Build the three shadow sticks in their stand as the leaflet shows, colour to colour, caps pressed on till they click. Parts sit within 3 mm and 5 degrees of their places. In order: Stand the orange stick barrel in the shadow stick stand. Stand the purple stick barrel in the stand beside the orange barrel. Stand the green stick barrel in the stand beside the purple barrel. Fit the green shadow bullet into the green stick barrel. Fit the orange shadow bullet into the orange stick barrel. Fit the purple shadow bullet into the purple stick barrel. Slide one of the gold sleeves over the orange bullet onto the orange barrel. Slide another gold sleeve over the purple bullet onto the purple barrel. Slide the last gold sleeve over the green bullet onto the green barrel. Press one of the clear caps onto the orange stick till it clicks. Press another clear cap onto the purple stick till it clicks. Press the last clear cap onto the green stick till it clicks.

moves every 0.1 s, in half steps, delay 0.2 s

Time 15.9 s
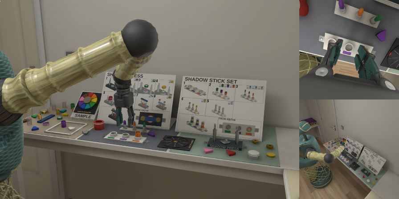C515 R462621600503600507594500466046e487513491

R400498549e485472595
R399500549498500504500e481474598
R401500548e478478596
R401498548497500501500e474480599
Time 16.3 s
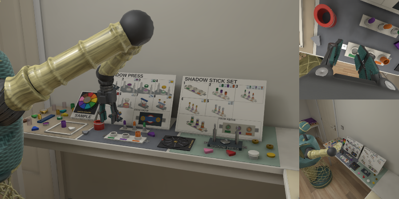C515 R440621610502600505594500466046e484506512

R400498549496500503500e469484601
R402498550e466486597
R403498548499500502500e462488597
R402498546499498502500e456490594
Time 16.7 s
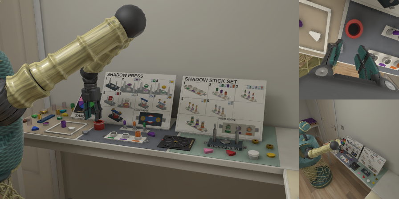C515 R419620621501600503594500466046e476502534

R401500548496498503500e452490594
R400500549e450496594
R403502548e450500589
R407510544499500502500e450504585
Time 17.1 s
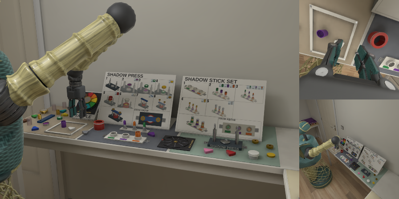C515 R398620631501600501594499467046e466499555

R418514540e452508577
R442520527
R471518515
R491512505
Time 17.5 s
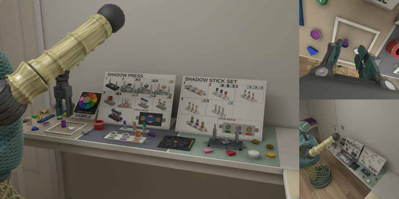C515 R381623640501600500594499467046e455501571

hold
R500500500
hold
hold
hold
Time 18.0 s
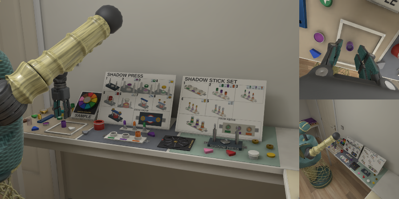C515 R380625640500600500594500467046e454501573

R502510501
R504522502
R503530504499502502500e505520513
R501532503e504522515
R502530501500500500500e500518513
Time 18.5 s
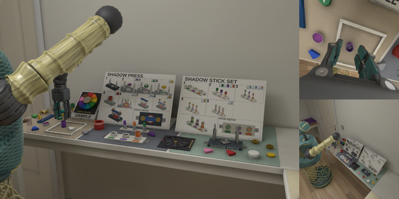C515 R381628640500600500594500467046e455503575

R500524500
R498514499
R498508499
hold
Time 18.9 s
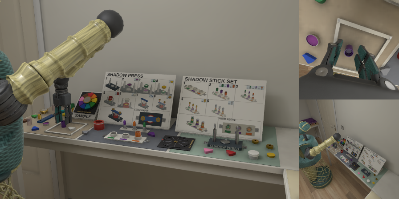C515 R381634641500600500594500466046e454506577

hold
R500500500500500500473
hold
hold
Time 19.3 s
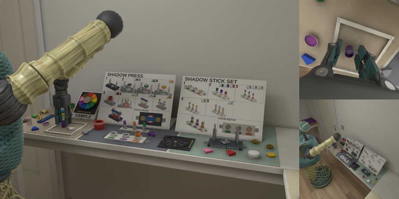C515 R381634641500600500594500466046e454506577

hold
hold
R500500500500500500493
hold
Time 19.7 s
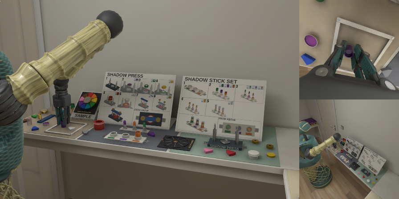C515 R381634641500600500594500466024e454506577

hold
R500486500
R505472498
R522456491e518482462
R542448483e532480442
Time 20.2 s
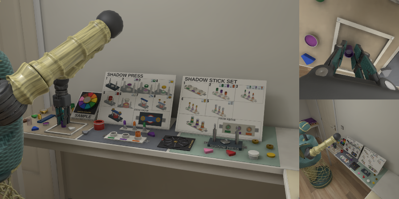C515 R381633641500600500594500466024e454504576

R564444473e545478422
R577448466e547482412
R585460459e550488406
R587474453e547494407
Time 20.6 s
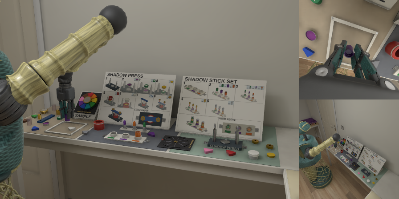C515 R391622636499600501594501466024e463500560

R589486450e547502407
R589494450e544508410
R589498450e539512410
R590500448e536514408
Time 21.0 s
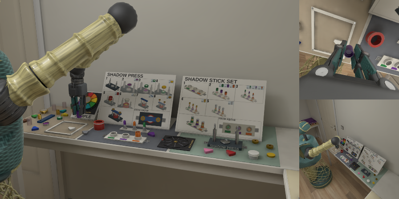C515 R410616626499600500594501466024e474501539

R590500448e534516408
R589500450e529518409
R590500448e525520408
R590502448e522522409
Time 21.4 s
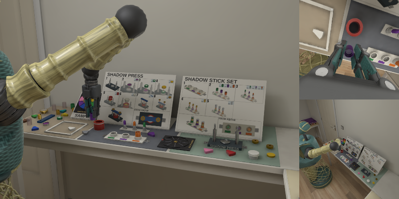C515 R429616615499600500594501466024e482504519

R589500450e519522411
R591502451499500497500e515524414
R590508453e513528419
R585516459e510530434
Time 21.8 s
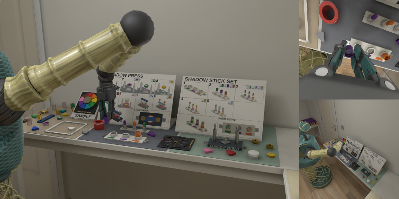C515 R449617603499600500594501466024e486510498

R568528475
R545538491
R522538500
R505530503
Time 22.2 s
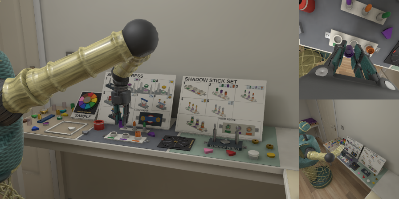C515 R465621596499600500594501466024e488516489

R499516502
hold
hold
hold
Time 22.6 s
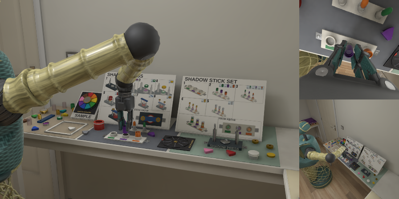C515 R467627596499600500594500466024e489517491

hold
R500502500
R500506500
R499510502
R499510502e504510500
R500510500
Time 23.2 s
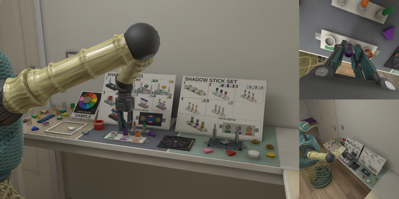C515 R467628596499600500594501466024e489517491

R500510500
R500510500
R498514499
R498512499
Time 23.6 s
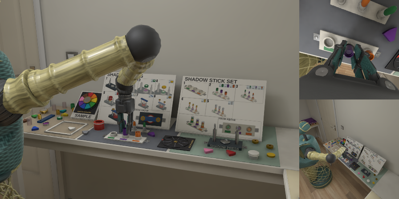C515 R467630596499600500594500466024e490519492

R498508499
hold
R498500499500500500504
hold
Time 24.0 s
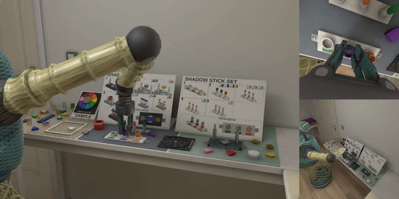C515 R467632596500600500594500466024e490519492

hold
hold
hold
R498500499500500500522
hold
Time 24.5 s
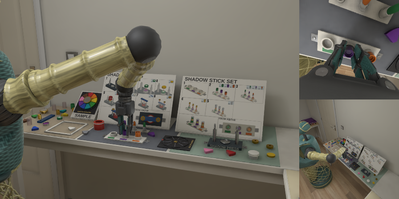C515 R467632596500600500594500466024e490520492

R499498502
hold
hold
hold
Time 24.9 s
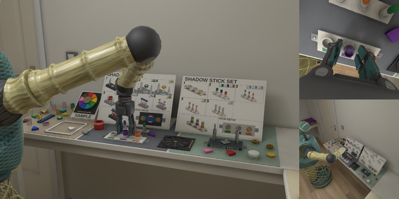C515 R467632596500600500594501466046e490520492

R500486500
R496472505
R480454523e494482513
R461446543
R446452561503500499500
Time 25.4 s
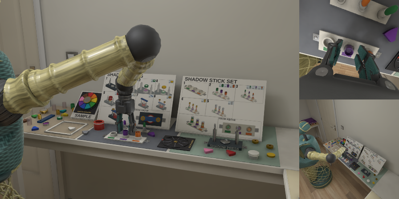C515 R466628597500600500594501466046e489517492

R435460573e485466577
R431468578503500499500e483472585
R430474579504500500500e479472590
R429478581504500500500e477476589
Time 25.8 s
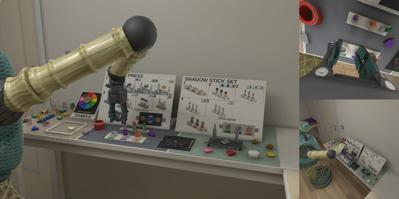C515 R454618610500600502594500466046e486510508

R428478580505500498500e474478590
R429480581505500498500e472482589
R429480581504500500500e469482587
R430480579504500500500e464484583
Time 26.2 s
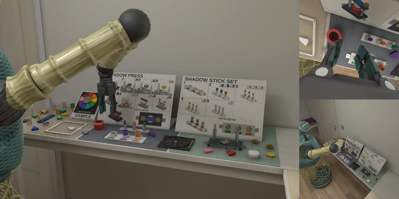C515 R439613628502600505594500466046e480504528

R428480580507500499500e462486582
R429480581507500499500e459488580
R429482581507500499500e456490581
R430482579505500498500e453492577
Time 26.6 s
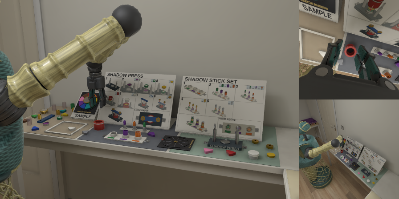C515 R424609645503600508594500466046e471501546

R430480579505500498500e452492577
R428480580507500499500e448494575
R429480581507500499500e447496572
R430482579505500498500e444498569
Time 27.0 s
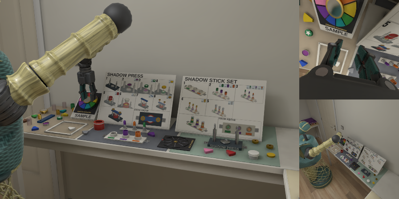C515 R409605663504599512594500466046e460499564

R430480579505500498500e442500570
R430482579507500499500e441504567
R431484582507500499500e439506566
R433494583505500498500e436514567
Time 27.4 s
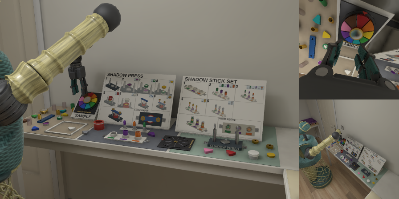C515 R394601681506599515594500466046e447500579

R437504585505500498500e435522569
R442520587e437532570
R446532587505500498500e440540569
R459552580507500499500e447550563
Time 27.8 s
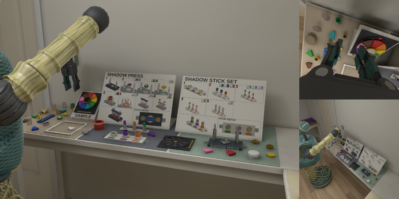C515 R380600699507598518594500466046e433505594

R471568573e454558558
R487576563504500500500e467562550
R499576548505500498500e476556540
R503560530
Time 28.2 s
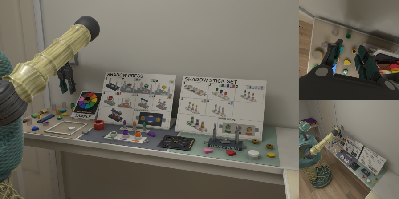C515 R371612716507598521594500466046e423517607

R506540516
R505518507
hold
hold
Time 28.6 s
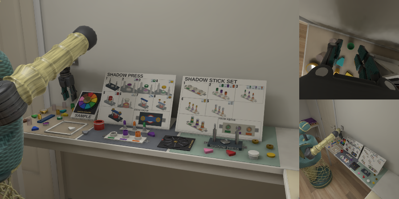C515 R372623722508597522594500466046e420523611

hold
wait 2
R501502498
hold
hold
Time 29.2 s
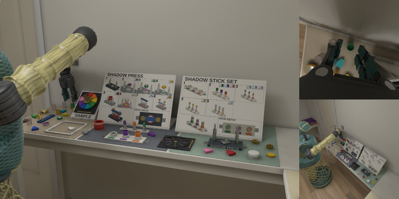C515 R372624722508597523594500466046e421523611

hold
R504510502
R506522505
R507532508
R506534510e502528510
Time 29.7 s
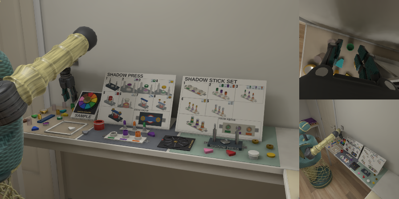C515 R373625722508597523594500466046e421525612

R505530509
R502526505
R501516503
R500508500
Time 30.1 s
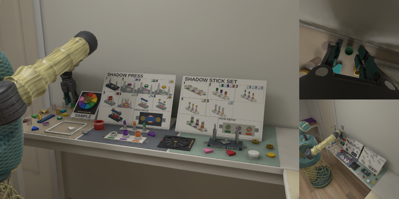C515 R374632724508597523594500466046e420530614

R502504501
hold
hold
R498498499500500500473
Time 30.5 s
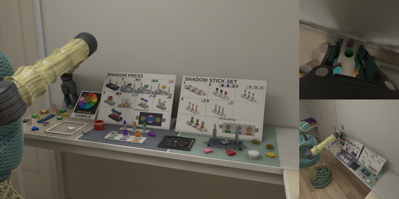C515 R374634724508597523594500466046e420530614

hold
hold
hold
hold
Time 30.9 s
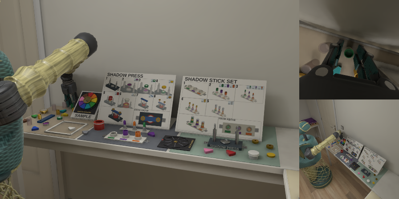C515 R374634724508597523594500466025e420530614

hold
R500486500500500500492
R498470499
R491444491e504468487
R486424478e509452478
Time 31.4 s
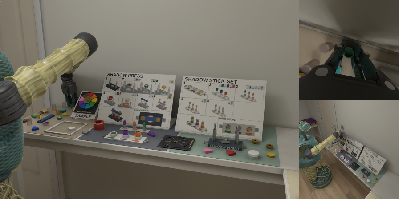C515 R374632724508597523594500466025e420528613

R493422450e523434462
R502436423e533428450
R511454405e544430441
R517470397e546436438
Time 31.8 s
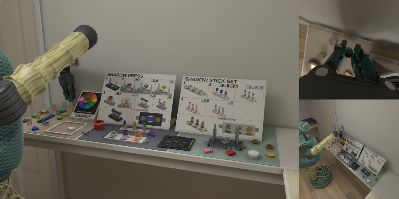C515 R372618717508597523594500466024e424515606

R519484396e546444438
R523494393e546452438
R526500392e544456437
R525502394e541460438
